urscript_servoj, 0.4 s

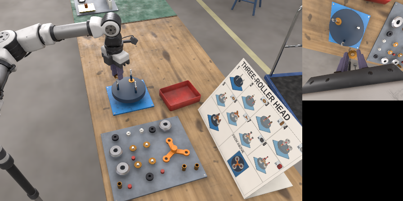R joints -97 98 81 94 80 98 136, 586 399 176, 0 -1 -100, 71 -70 1, 25. Torso joints 631. Base. Camera 706 -386 842, 2 69 -72, 100 -2 1
servoj([-1.6933, 1.7175, 1.4099, 1.6463, 1.4040, 1.7167, 2.3734])
rq_move(196)
set_torso([0.631])
set_base([0.000, 0.000, 0.0000])

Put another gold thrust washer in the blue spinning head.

servoj([-1.7017, 1.7208, 1.4153, 1.5458, 1.4217, 1.7268, 2.4824])
rq_move(210)
